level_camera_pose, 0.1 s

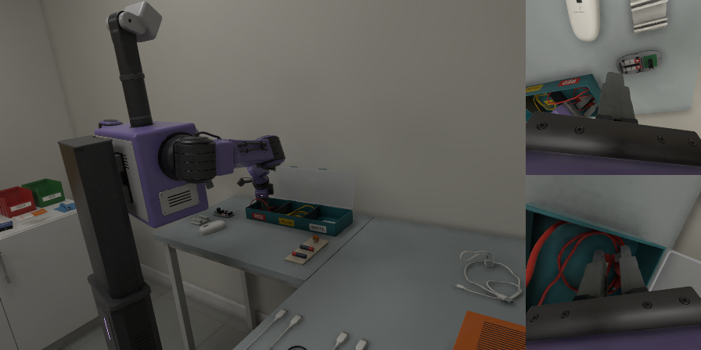R -52 543 1471, 4 91 41, 11 -41 91, 21. L -269 410 1429, 22 98 1, -40 8 91, 0. Base. Camera 573, -3 26 96, 99 12 0
R487636618504591541511459591021 L433602607522598501460508591000 B500500500

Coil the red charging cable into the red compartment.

R487636618504591540510459591029
